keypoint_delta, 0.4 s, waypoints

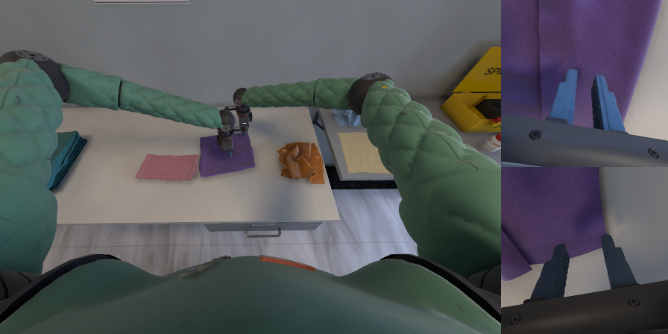R -35 727 718, 0 100 0, -11 0 99, 36. L -104 712 552, 0 100 1, 11 1 -99, 18. Base. Head 0 56. Camera 1577, 0 84 55, 100 0 0

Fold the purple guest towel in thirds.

R495519505502499501498499500 L561519495501500505499500495 B500500500
